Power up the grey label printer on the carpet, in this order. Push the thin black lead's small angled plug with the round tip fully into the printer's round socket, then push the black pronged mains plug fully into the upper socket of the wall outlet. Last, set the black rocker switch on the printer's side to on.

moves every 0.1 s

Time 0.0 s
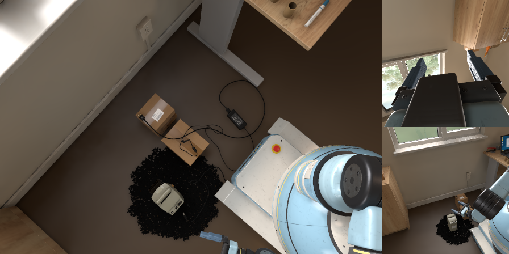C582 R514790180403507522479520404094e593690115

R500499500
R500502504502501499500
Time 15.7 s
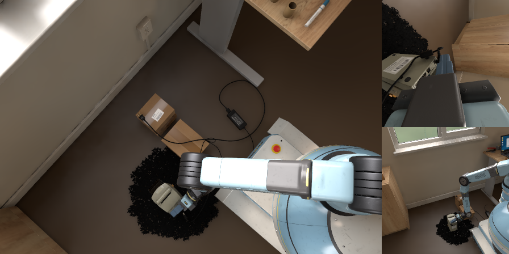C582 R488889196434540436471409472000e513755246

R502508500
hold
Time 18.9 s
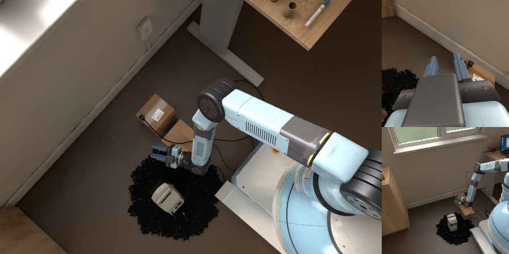C582 R466867271408529527511453587037e531750303

R491502532489515498500e505496511
R491502532489515498500e501494507
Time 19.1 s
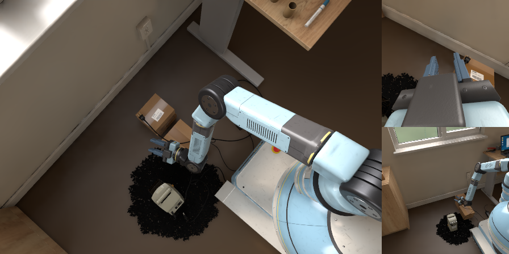C582 R464868278412532534520460589037e533749306

R491503531488515498503e499493504
R491503529488515498500e499493504
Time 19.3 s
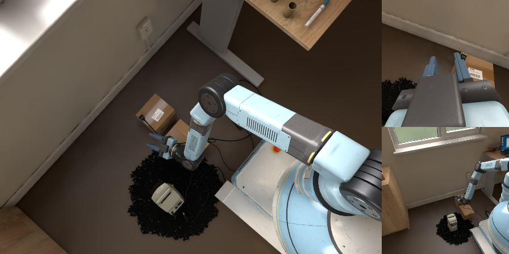C582 R462869286417538542532470590040e532748306

R492505528488515498500e496493502
R492505527489514498500e498494502
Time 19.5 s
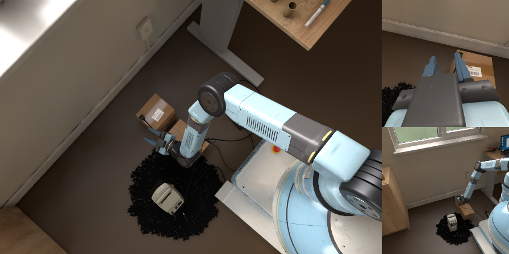C582 R460870292422542547541477588040e532746307

R493505525489514498500e503497506
R493506525488515498500e499495502
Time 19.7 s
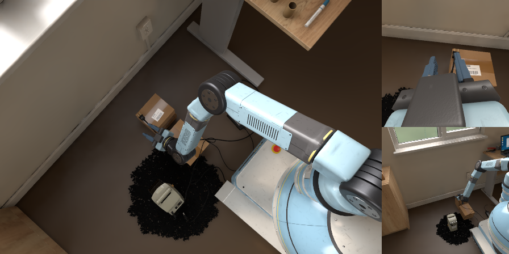C582 R459872297428547551550484585040e532745308

R493508523488515498500e496495499
R492509522488515498500e497498498
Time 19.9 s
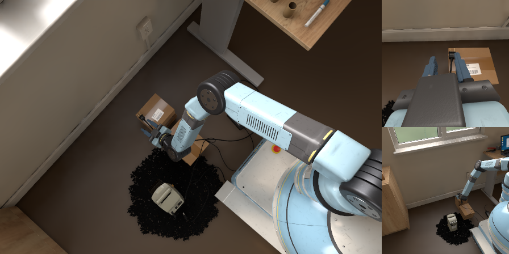C582 R457874302435553554559491580040e531744308

R493511520489515498500e495498495
R494511517490513499500e496500494
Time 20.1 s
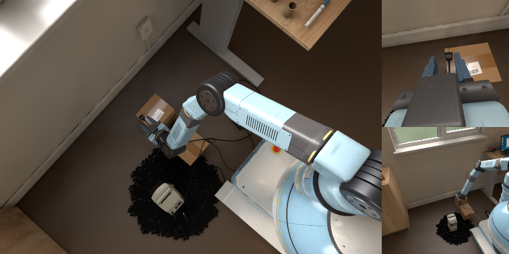C582 R455877307441558556567496574040e530744307

R495509513492510499500
R498505508495506499500
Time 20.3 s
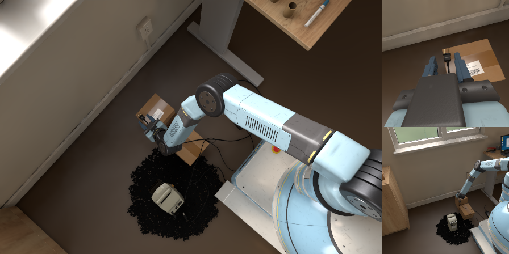C582 R455879309445561557572500569040e530745306

hold
hold
hold
